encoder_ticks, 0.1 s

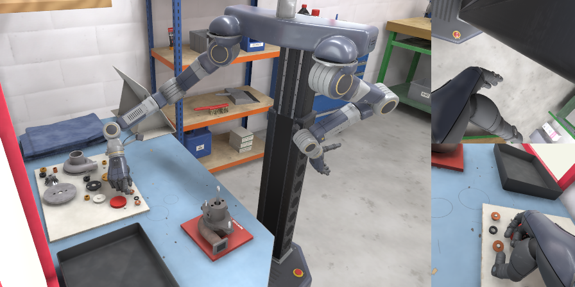R joints 67 48 -84 50 98 -64 -73, 466 -330 26, -15 19 -97, 69 73 4, 16, tips 17 25 106, 17 69 107, 6 43 73, -10 40 65, -21 39 59. L joints -17 -63 -17 120 0 -103 0, -147 184 130, -91 39 -14, -2 29 96, 96, tips 15 12 123, 21 -106 124, 4 -106 125, -13 -107 122, -28 -104 102. Torso joints 655. Base. Camera 1070 609 869, -66 -56 -50, -66 75 3
2808,2593,1094,2620,3158,1316,1223,16,17,25,106,17,69,107,6,43,73,-10,40,65,-21,39,59,1853,1335,1852,3412,2043,876,2051,96,15,12,123,21,-106,124,4,-106,125,-13,-107,122,-28,-104,102,655,0,0,2048

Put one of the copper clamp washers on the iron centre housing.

2802,2582,1096,2608,3155,1324,1212,20,17,22,107,17,71,108,6,44,74,-10,40,66,-21,39,60,1853,1335,1852,3412,2043,875,2051,96,15,12,123,21,-106,124,4,-106,125,-13,-107,122,-28,-104,102,655,0,0,2048
